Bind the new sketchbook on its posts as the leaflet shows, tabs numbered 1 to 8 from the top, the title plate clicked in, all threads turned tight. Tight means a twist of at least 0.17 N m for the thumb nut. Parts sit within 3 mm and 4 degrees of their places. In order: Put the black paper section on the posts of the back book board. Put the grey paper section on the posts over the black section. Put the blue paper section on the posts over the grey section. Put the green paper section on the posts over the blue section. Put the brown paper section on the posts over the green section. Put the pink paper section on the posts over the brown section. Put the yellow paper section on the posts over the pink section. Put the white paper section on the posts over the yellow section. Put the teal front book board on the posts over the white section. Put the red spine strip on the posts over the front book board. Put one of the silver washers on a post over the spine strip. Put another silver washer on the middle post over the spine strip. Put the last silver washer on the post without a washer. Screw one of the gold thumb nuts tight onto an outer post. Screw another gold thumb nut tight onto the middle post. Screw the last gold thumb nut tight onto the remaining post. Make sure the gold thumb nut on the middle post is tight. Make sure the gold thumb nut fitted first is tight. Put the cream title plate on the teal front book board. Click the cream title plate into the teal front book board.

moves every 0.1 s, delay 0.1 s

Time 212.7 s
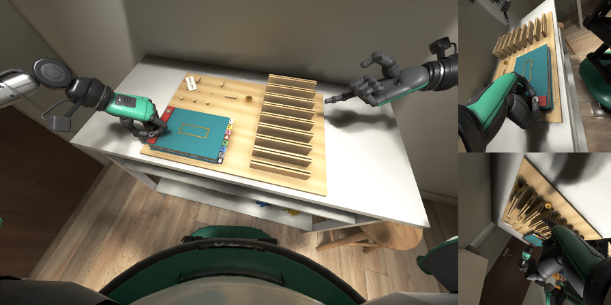C561 R569561341406474521474597504056t517521606i527643597m506540564r490538559l479538554e618556245 L441596321500600500402500479005t517468607i518440608m506456564r490458557l478459552e372537250 E501552

L500505500
L500504500
L500503500
hold
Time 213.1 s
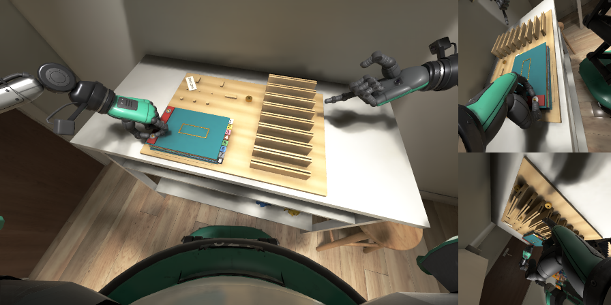C561 R569560341406474521474597504056t517521606i527643597m506540564r490538559l479538554e618556245 L441597322500600500402500479005t517468607i518440608m506456564r490458557l478459552e372537250 E501552

hold
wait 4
Lt500498499i500502499
Lt500501500i500501500
Li500499500
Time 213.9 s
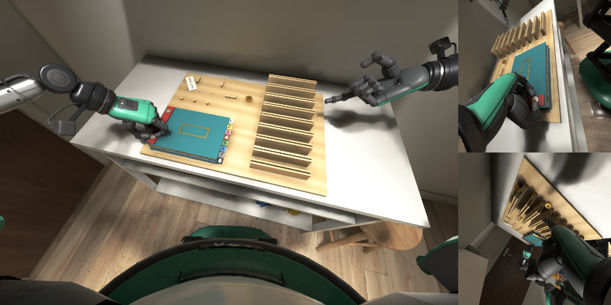C561 R569561341406474521474597504056t517521606i527643597m506540564r490538559l479538554e618556245 L441598322500600500402500479005t517468607i518440608m506456564r490458557l478459552e372537250 E501552

Lt500502500i500498500
Lt500503500i499495500m500500501r500500501l500500501
Lt500507500i499492500m500501505r500500503l500501504
Lt500505500m500501507r500501504l500501503
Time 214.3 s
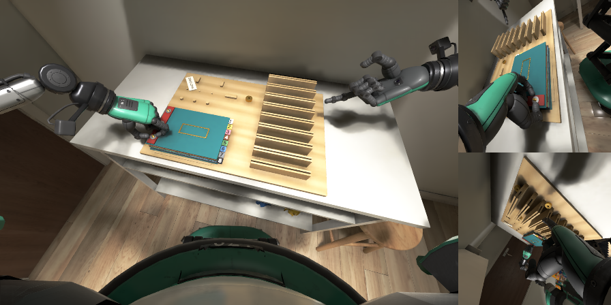C561 R569561341406474521474597504056t517521606i527643597m506540564r490538559l479538554e618556245 L441598322500600500402500479011t517472607i517435608m506456566r490459559l478459554e372537250 E501552

Lm500500506l500500503
Lm500500504r500500502l500500502
Lm500500503r500500502
L500497500r500500502l500500502
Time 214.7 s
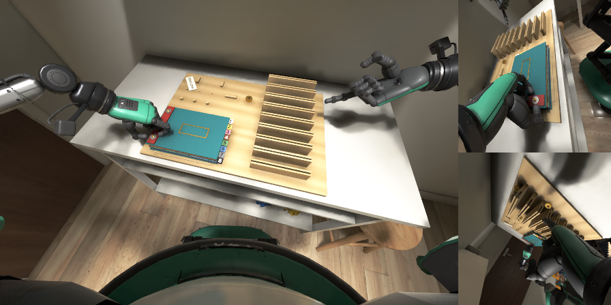C561 R569561341406474521474597504056t517521606i527643597m506540564r490538559l479538554e618556245 L441598322500600500402500479016t517475607i517432608m506457573r490459562l478460557e372537250 E501552

L500493500r500500502
L500488500r500500502l501500501
L500482500r500500502
L500481500l501501501
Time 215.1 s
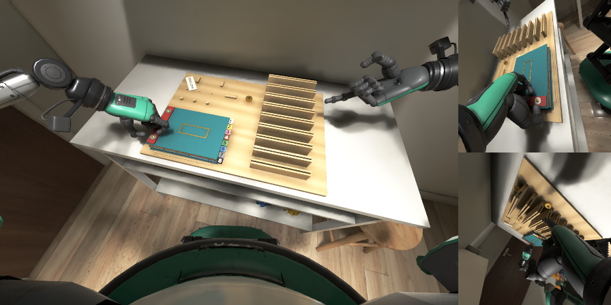C561 R569561341406474520474597504056t517521606i527643597m506540564r490538559l479538554e618556245 L441593322500600500402500479016t517475607i517432608m506457574r490459565l478460558e372536250 E501552

L500485499
L500491499
L500496500
hold
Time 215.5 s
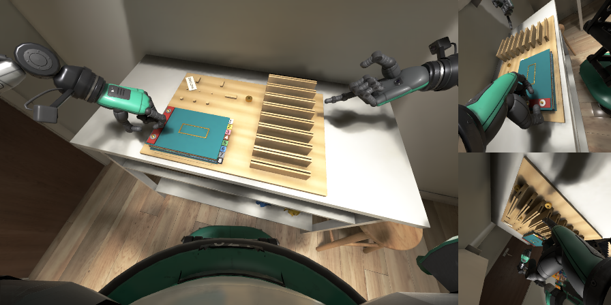C561 R569561341406474520474597504056t517521606i527643597m506540564r490538559l479538554e618556245 L441588321500600500402500479016t517475607i517432608m506457574r490459566l479461559e371535250 E501552

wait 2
Lt500500501i500499502m500500501
Lt501506508i500491510m499499511
Lt500519516i501477516m498487534
Lt499530515i503469513m499456547
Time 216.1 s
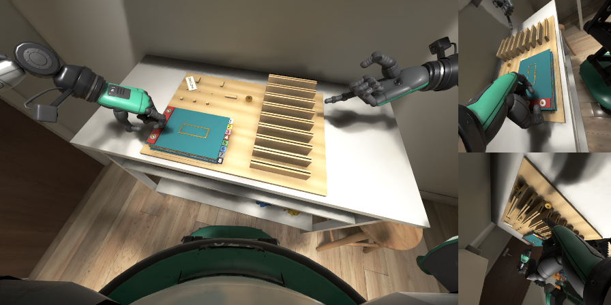C561 R569561341406474521474597504056t517521606i527643597m506540564r490538559l479538554e618556245 L441588322500600500402500479023t518479612i517425616m506457582r490459566l479461559e371535250 E501552

Lt500530507i506475504m501442536
Lt498517501i506488500m502459515
Lt498508498i504496499m501476501
Lt498502499
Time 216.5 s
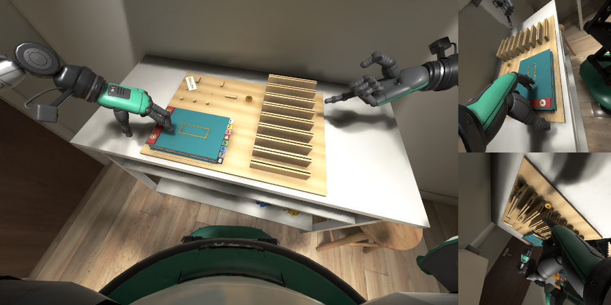C561 R569561341406474521474597504056t517521606i527643597m506540564r490538559l479538554e618556245 L441588322500600500402500479096t516511624i523395624m506402626r490459566l479461559e371535250 E501552

hold
hold
hold
L503497502500499500500t500491501i500507501m500504500
L509496505500496500500t500486501i500513501m500509500
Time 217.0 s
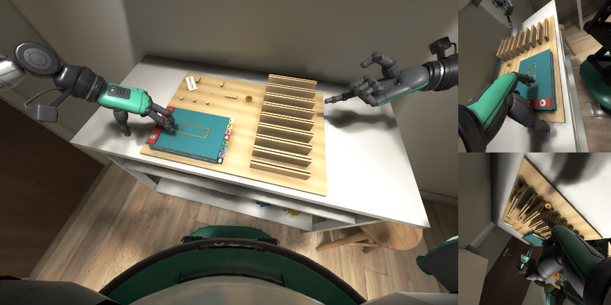C561 R569561341406474521474597504056t517521606i527643597m506540564r490538559l479538554e618556245 L441588322500600500402500479096t515512623i524395624m506394625r490459566l479461559e372535250 E501552

L521497513500491500500t500484501i500514501m500512500e505505515
L532499520500487500500t500486500i500512500m500512500
L539499525501484500500t500486500i500512500m500512500
L543500527501482500500t500487500i500511500m500512500
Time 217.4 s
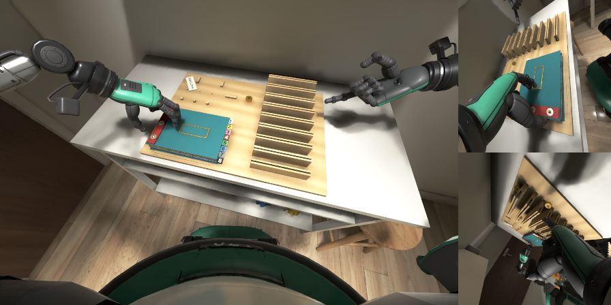C561 R569561341406474521474597504056t517521606i527643597m506540564r490538559l479538554e618556245 L451588328500600500406500465067t515492624i524413625m506408625r490459566l479461559e375540259 E501552

L545499528501481500500t500494500i500512500m500512500
L545499528501480500500t500497500i500505500m500512500
L545499529501480500500t500498500i500504500m500505500
L545499529501481500500t500498500i500502500m500504500e534509538
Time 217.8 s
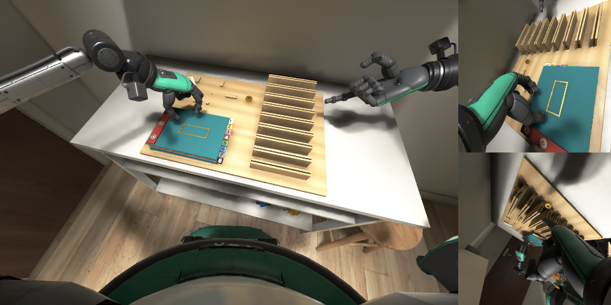C561 R569561341406474521474597504056t517521606i527643597m506540564r490538559l479538554e618556245 L469588340500600500419500441045t515483624i524424625m506424625r490459566l479461559e386546275 E501552

L545500529501481500500t500501500i500501500m501500500
L545500529501481500500t500496500i500503500m500503500r500500499l500500499
L544503529501481500500t500499500i500501500m500501500r500500501l500500501
L543507528501481500500t500497500i500502500m500501500r500501500l501500500
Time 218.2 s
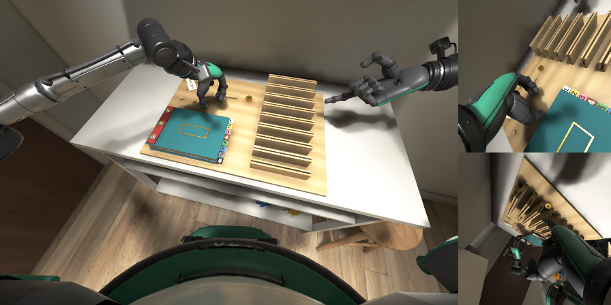C561 R569560341406474521474597504056t517521606i527643597m506540564r490538559l479538554e618556245 L488588352500600500438500421040t515481624i524427626m506426625r490459565l479461559e404549290 E501552

L542512527501481500500t500499500i500499500r500500501l500500501
L541515527501481500500e552504520
L539517525500482501500
L534516521501484501500
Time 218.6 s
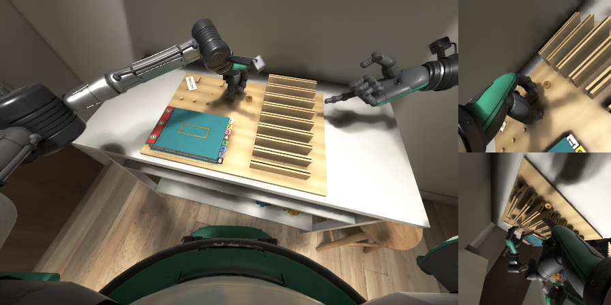C561 R569560341406474521474597504056t517521606i527643597m506540564r490538559l479538554e618556245 L505593364500600499462499408039t515480624i524426626m506426625r490460566l478461560e425551299 E501552

L522514513501488500500
L510512507501492500500
hold
L500503500
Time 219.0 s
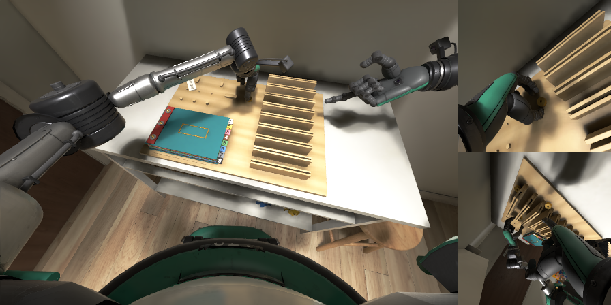C561 R569561341406474521474597504056t517521606i527643597m506540564r490538559l479538554e618556245 L514599369499600499476499403039t515480624i524426626m506426625r490460566l478461560e435552300 E501552

hold
hold
hold
hold
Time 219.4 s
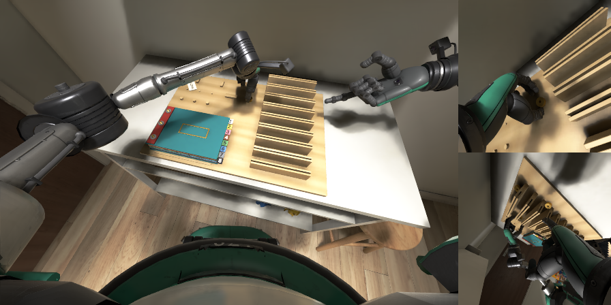C561 R569561341406474521474597504056t517521606i527643597m506540564r490538559l479538554e618556245 L513599369499600500476500403039t515480624i524426626m506426625r490460566l478461560e435552300 E501552

hold
L500502500500500499500
L500505500
L500508499
L500508499
L501507500
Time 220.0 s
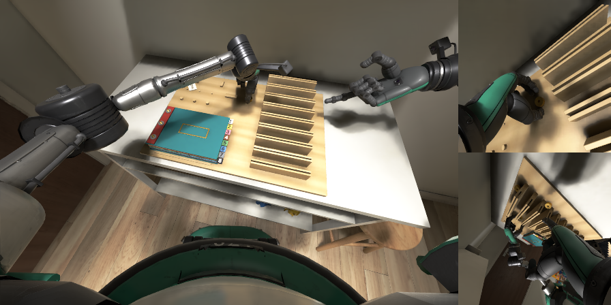C561 R569561341406474521474597504056t517521606i527643597m506540564r490538559l479538554e618556245 L514602369500600500476500403039t515480624i524426626m506426625r490460566l478461560e435554299 E501552

L500505500
L500503500
hold
hold
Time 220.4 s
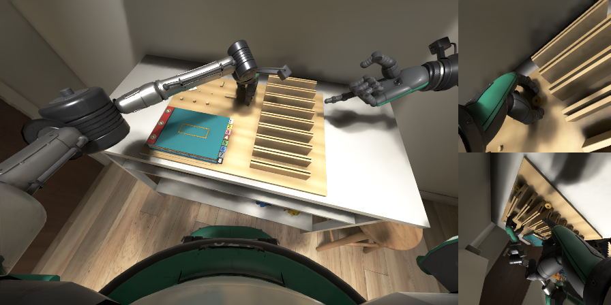C561 R569561341406474521474597504056t517521606i527643597m506540564r490538559l479538554e618556245 L514603369501600500476500403039t515480624i524426625m506426625r490460566l478461560e435554299 E501552

Lt500501500
hold
L500502499
L500503499
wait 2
Lt500496500i500505500m500505500
hold
Li500505500m500505500
Lt500496500i500506499m500505500
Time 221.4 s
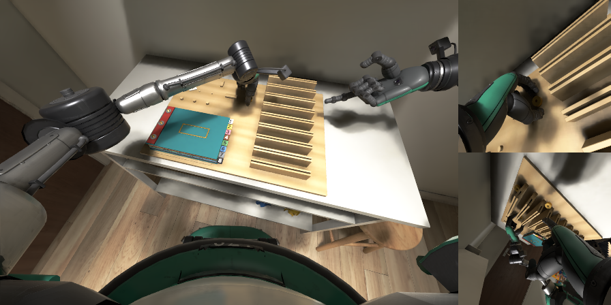C561 R569561341406474520474597504056t517521606i527643597m506540564r490538559l479538554e618556245 L514603369501600500476501403034t515478624i524427626m506431625r490460566l478461560e435555299 E501552

Lt500496500i500507499m500505500
Lt500496500m500505500
Lt500496500i500504500m500505500
Lt500496500i500503500m500505500
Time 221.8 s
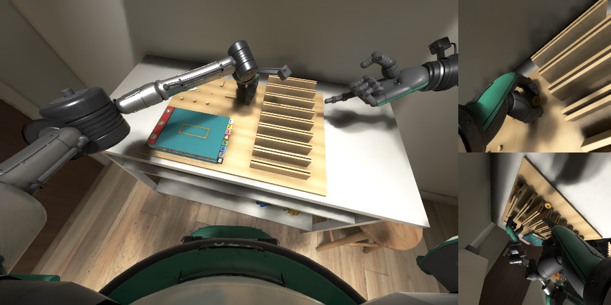C561 R569560341406474520474597504056t517521606i527643597m506540564r490538559l479538554e618556245 L514603369501600500476500403025t515476624i524434625m506436625r490460566l478461560e435555300 E501552

Lt500495500i500504500m500505500
Lt501494500i500504500m500505500
L499504501t501493500i500504501m500501500
Lt501498499i500504500
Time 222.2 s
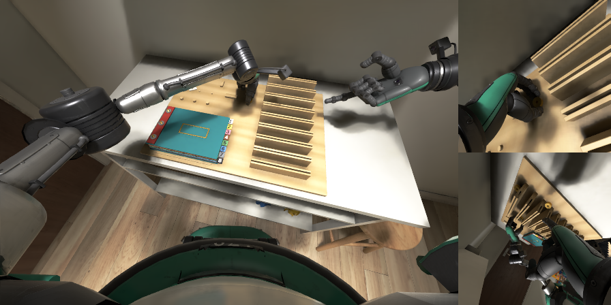C561 R569560341406474520474597504056t517521606i527643597m506540564r490538559l479538554e618556245 L514603369500600500476500403021t514475625i524438625m506440626r490460566l478461560e435554300 E501552

Li500505500
Lt500494499i500502499m500502499
Lt501485497i499504498m500505498r500500498l501500499
Lt502476494i498507497m499509496r500500497l501500497
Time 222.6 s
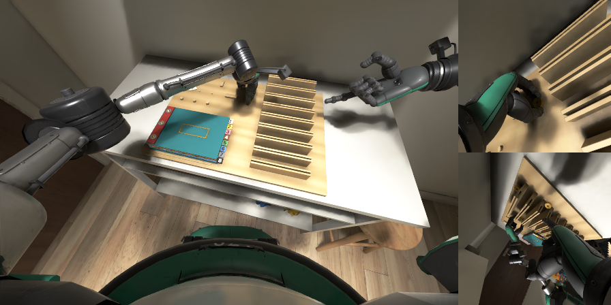C561 R569560341406474520474597504056t517521606i527643597m506540564r490538559l479538554e618556245 L514603369501600500476500403019t515476625i524442625m506441625r490460566l478461560e435554299 E501552

Lt503472492i498509497m499510496r500500497
Lr500500497l501500497
L499501502t503474492r500500497
L499495502i498509497r500500497l501500498
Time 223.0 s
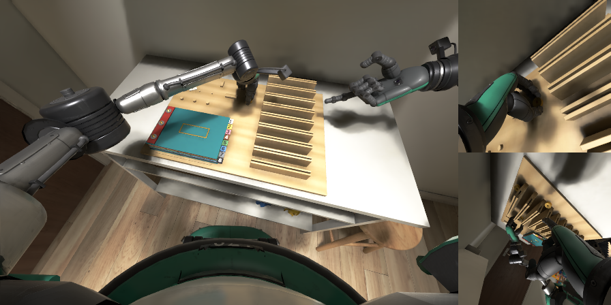C561 R569560341406474520474597504056t517521606i527643597m506540564r490538559l479538554e618556245 L514603369500600499476500403016t515473625i524442625m506443625r490460562l479461556e435555300 E501552

L492490499501497500500t502475492i498510496m500509495r500500497l500500498
L479486493501493500500e479495499
L465486488500488500500t501477493m500511495r500499497l500500498
L456487485500486500500
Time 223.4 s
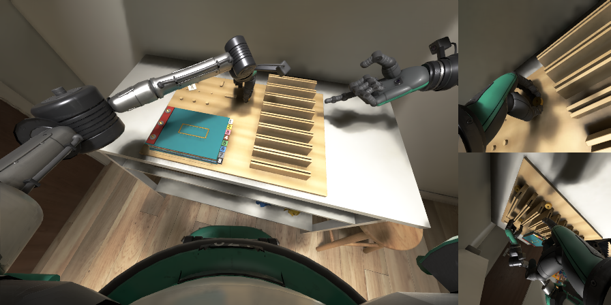C561 R569561341406474520474597503056t517521606i527643597m506540564r490538559l479538554e618556245 L508599367500600500483500401015t515472625i524441625m506441625r490460559l479460554e428553298 E501552

L452489484500484500500r500499498l500499498
L451490484499484500500
L452490484499484500500e465496487
L452490484500484500500r499499499l500499499e467494486
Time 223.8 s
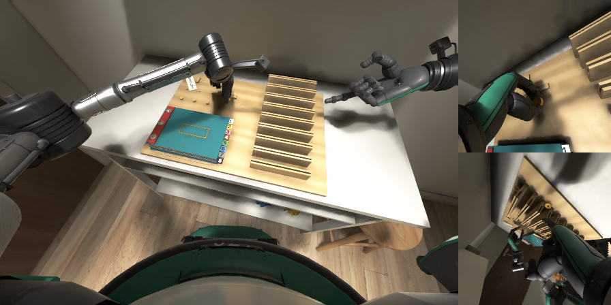C561 R569560341406474520474597504056t517521606i527643597m506540564r490538559l479538554e618556245 L488594361501600500505500400016t515472625i524441625m506441625r490459557l478460552e412553293 E501552

L451490484500483501500e468495485
L451490483499483501500e470495483
L451491483499484500500m499511494r500499499e470494481
L452489484499484500500
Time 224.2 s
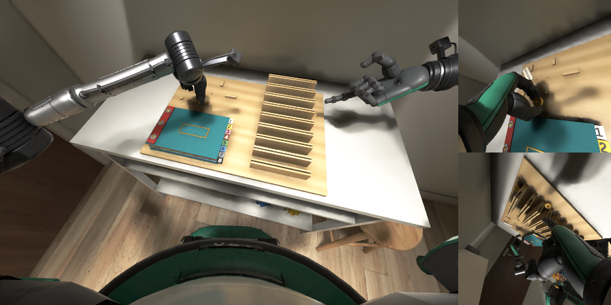C561 R569560341406474520474597504056t517521606i527643597m506540564r490538559l479538554e618556245 L468590354501600501529501404016t515472625i524441625m506441625r490458556l478459551e399551286 E501552

L454491484499485500500
L458491486500486500500
L467496489500488500500
L481501494499492501500
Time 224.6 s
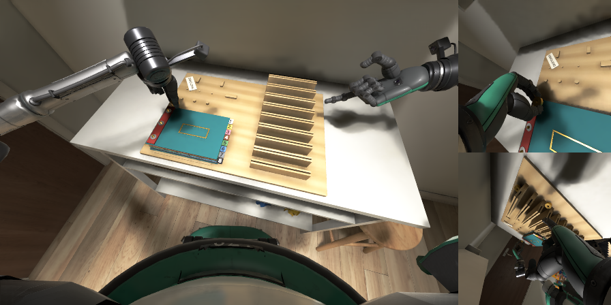C561 R569561341406474520474597504056t517521606i527643597m506540564r490538559l479538554e618556245 L452587348501600501546501411015t515472625i524441625m506442625r490457556l478459551e391549279 E501552

L493504497499496501500
L498503499
L500501500
hold
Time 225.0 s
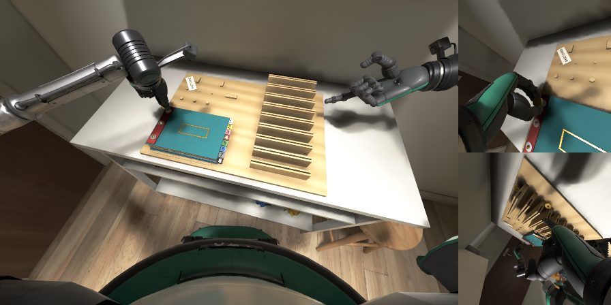C561 R569561341406474521474597504056t517521606i527643597m506540564r490538559l479538554e618556245 L446588346500600501553501415015t515472625i524441625m506442625r490457556l478459551e389549277 E501552

Lt500477492m500510495r500499500
hold
hold
hold
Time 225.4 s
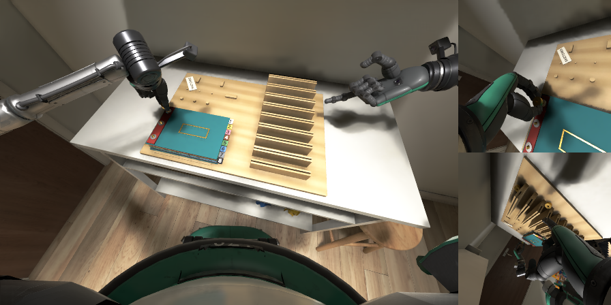C561 R569561341406474521474597504056t517521606i527643597m506540564r490538559l479538554e618556245 L446588346500600501553501415015t514472625i524441625m506441625r490457556l478459551e389549277 E501552

hold
L500501500
L500503500
L500505501
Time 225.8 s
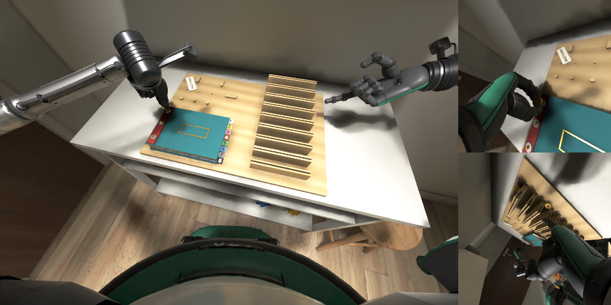C561 R569561341406474521474597504056t517521606i527643597m506540564r490538559l479538554e618556245 L446588346500600501553501415015t514472625i524441625m506441625r490457556l478459551e389549277 E501552

L500506501
L500506501
L500505500
L500504500
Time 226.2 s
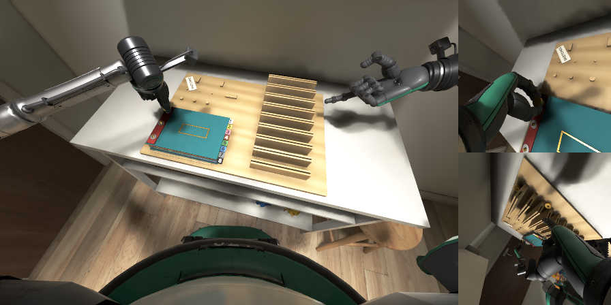C561 R569561341406474521474597504056t517521606i527643597m506540564r490538559l479538554e618556245 L446591347500600501553501415015t514472625i524441625m506441625r490457556l478459551e389550277 E501552

L500504500
Lt503477493m499512495
hold
hold
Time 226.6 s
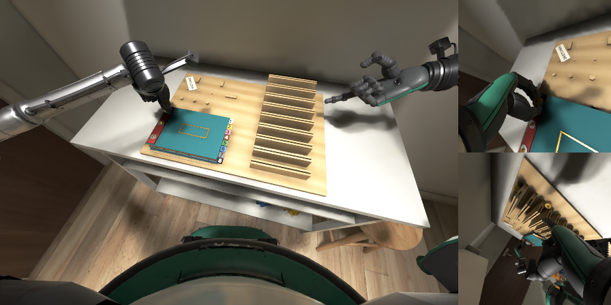C561 R569561341406474521474597504056t517521606i527643597m506540564r490538559l479538554e618556245 L446592347500600501553501415015t514472625i524441625m506441625r490457556l478459551e389550277 E501552

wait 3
L501500500500511500500t503479494i498509497m500510495
L501500500500524500500t503481494e484489485
L501500499500538500500t503482495i498508497m500509496
L502501499499548499500t502483495m500508496
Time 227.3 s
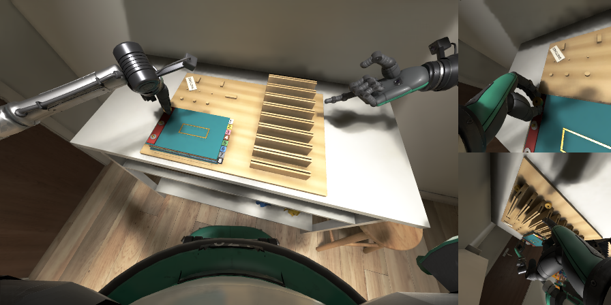C561 R569561341406474520474597504056t517521606i527643597m506540564r490538559l479538554e618556245 L447592347500600501538501408016t514472625i524441625m506441625r490457556l478459551e386549274 E501552

L502501499499553499500t501484496i499508498
L502501498500553499500m500508497
L502501498500551499500t501485496i499507498
L501501498500548499500
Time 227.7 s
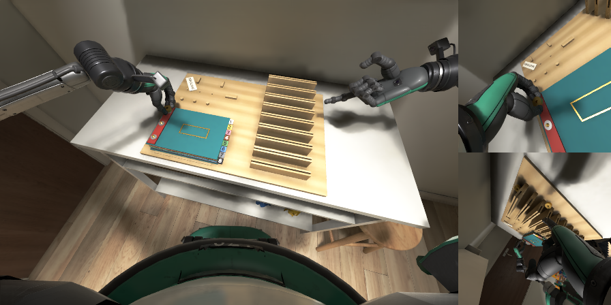C561 R569561341406474520474597504056t517521606i527643597m506540564r490538559l479538554e618556245 L447592347500600500459500409016t515472625i524441626m507440625r490457556l478459551e378542263 E501552

L501501498500547499500m499509496
L501501498499547499500
L501501498499549500500
L500501498500552500500e521508530
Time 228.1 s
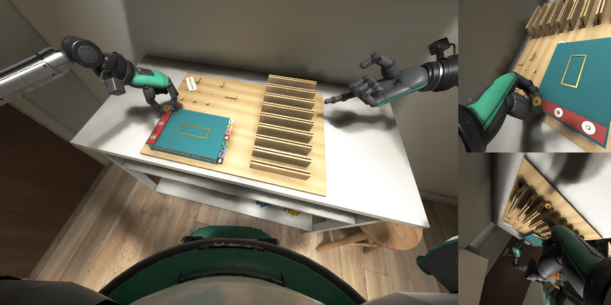C561 R569561341406474521474597504056t517521606i527643597m506540564r490538559l479538554e618556245 L447592347501600500411500455016t515472625i524441626m506441625r490457556l478459551e381544269 E501552

L500501499500555500500
L500501499499556500500
L499500499499553500500
L499500499499544500500
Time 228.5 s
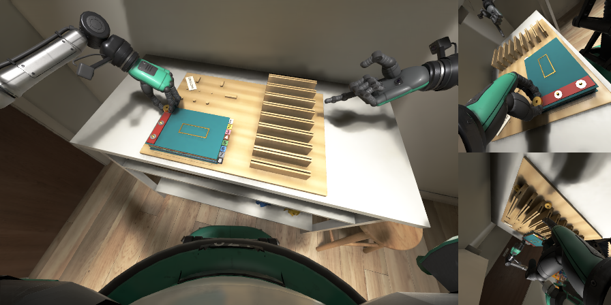C561 R569560341406474521474597504056t517521606i527643597m506540564r490538559l479538554e618556245 L447592346501600500405501531016t516472625i524441626m506441625r490457556l478459551e394547283 E501552

L499500499500531501500
L499500499500516501500t499486496e512495511
hold
L499500500500501501500
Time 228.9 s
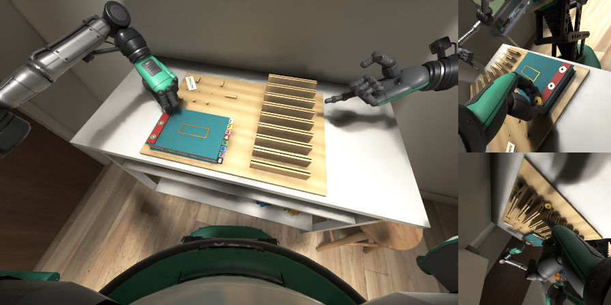C561 R569561341406474521474597504056t517521606i527643597m506540564r490538559l479538554e618556245 L447592346501600499423501564016t516472625i524441626m506441625r490457556l478459551e400545289 E501552

hold
Lt500491498i499505498m500505498
L499500500500498500500t500498500i500501500m500501500
L499500500500493500500t500501500i500499500m500499500
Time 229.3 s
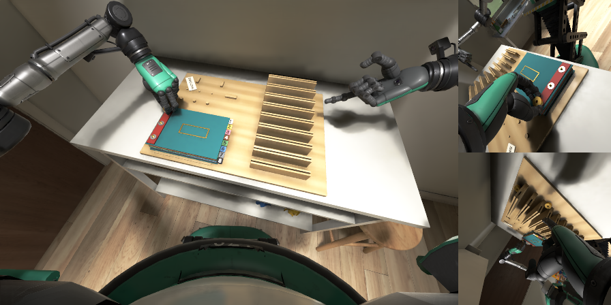C561 R569561341406474520474597504056t517521606i527643597m506540564r490538559l479538554e618556245 L447592346500600499423500564016t515472625i524441626m506441625r490457556l478459551e400545289 E501552

L499500500500484500500t500501500i500499500m500499500
L500501499500475500500t500502500i500498500m500499500
L500501499500464500500t500502500i500498500m500498500
L500500500500455500500t500505499i499492499m500493499r500501502l500501501e468498469
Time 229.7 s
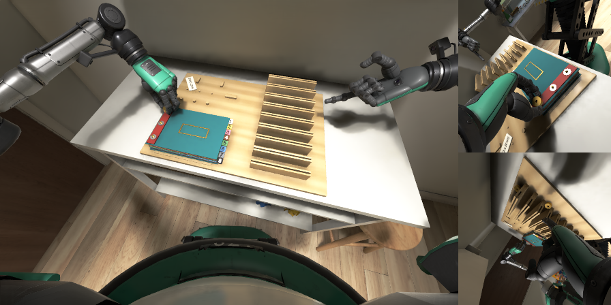C561 R569561341406474520474597504056t517521606i527643597m506540564r490538559l479538554e618556245 L447592346500600499409500541021t515475625i525438626m506439626r490457556l478459551e393547282 E501552

L500499500501452500500t500503499m500493499r500500504l501503503
L500499499501451500500t500500499i499495500r500501504l501502505
L501499499501451499500t500497500r500503504
L501499499501452499500r500503504l500500502
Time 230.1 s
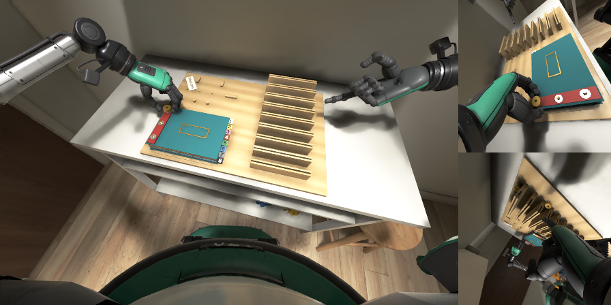C561 R569560341406474520474597504056t517521606i527643597m506540564r490538559l479538554e618556245 L447592346500600499404499472031t515477624i524431625m506432625r490458560l479461555e381544269 E501552

L501500500500453500500r500501505l500500502
L501500500500453500500
L501499500501454499500m501500501r500500502l501500502
L500499500501454500500r500500501e501500502
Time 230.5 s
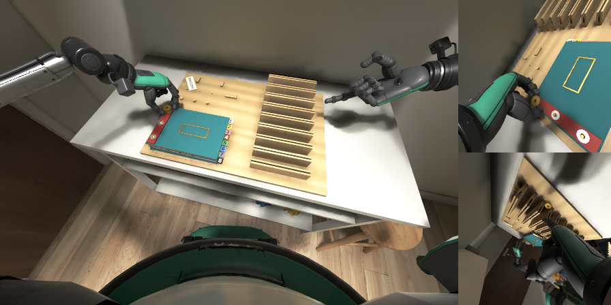C561 R569560341406474520474597504056t517521606i527643597m506540564r490538559l479538554e618556245 L447592346500600500443500418029t515475624i523431626m506431625r490460565l478461557e377542263 E501552

L500499501500452500500l500500502
L500498502501451500500
L500499501501451500500
L500499501500452501500
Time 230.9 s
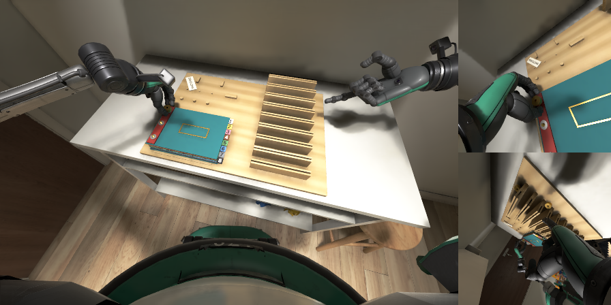C561 R569560341406474521474597504056t517521606i527643597m506540564r490538559l479538554e618556245 L447592346501600501508501400029t515475624i523431626m507431626r490460566l478461559e382545269 E501552

L500500501500458501500e526512529
L500500500500467501500
L499499500499481501500
hold
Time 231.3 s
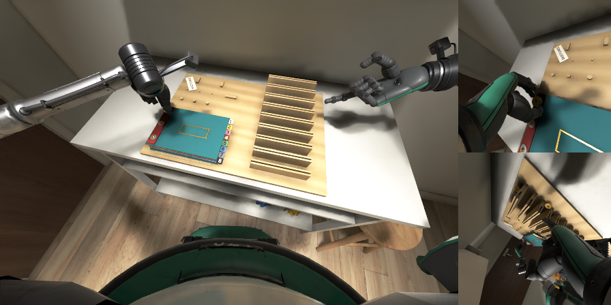C561 R569561341406474521474597504056t517521606i527643597m506540564r490538559l479538554e618556245 L447592346501600502558501419029t515475624i523431626m507431626r490460566l478461560e390550278 E501552

hold
hold
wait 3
Lt500495500i500506500m500506500
hold
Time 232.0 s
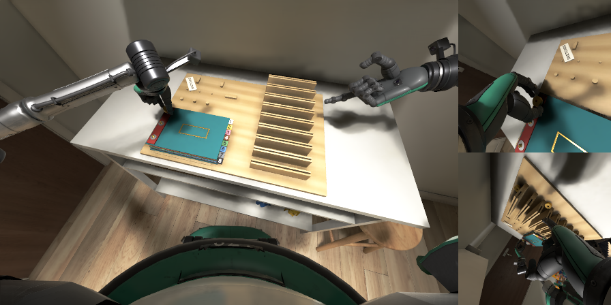C561 R569561341406474521474597504056t517521606i527643597m506540564r490538559l479538554e618556245 L447592346500600501560500420028t515475624i523431626m507431626r490460566l478461560e391550279 E501552

Li500506500m500506500
Lt500501500i500506500m500506500
Li500506500m500501499
Lt500498499i500502499m499503498
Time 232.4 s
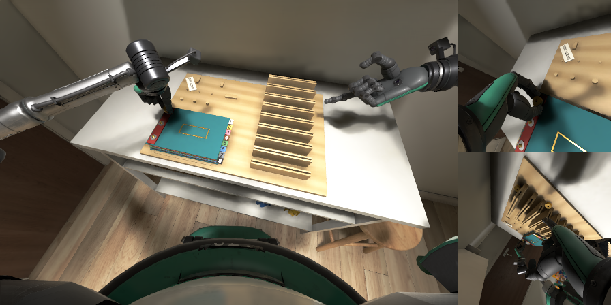C561 R569561341406474521474597504056t517521606i527643597m506540564r490538559l479538554e618556245 L447592346500600501560501420019t515472625i524439626m507437627r490460566l478461560e391550279 E501552

Lt501492499i500502499m499504498r500500499l501500499
Lt501488497i499504498m500507498r500500497l501500497
L501500499500506500500t501490497m500506498
L500500499500516500500t500491498r500500497l501500497
L500500499500529500500t500492498r500500497l501499497
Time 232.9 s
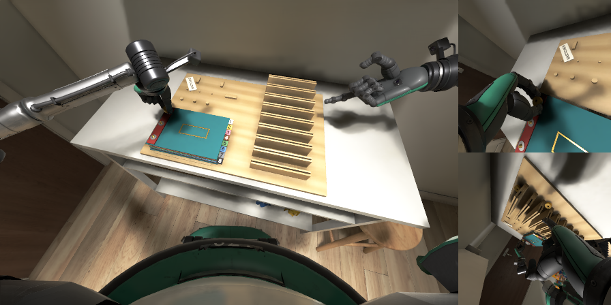C561 R569561341406474521474597504056t517521606i527643597m506540564r490538559l479538554e618556245 L447592346500600501555501417017t516470624i524439625m506437626r490460563l479461557e389549277 E501552

L500501499500540500500r500500497
L500501499500546499500t500490498m500506498r500500497l500500498
L500501499499549499500t500489497i499505498r500500497l500500498
L500501499499549499500t500488496i499506498m500507497
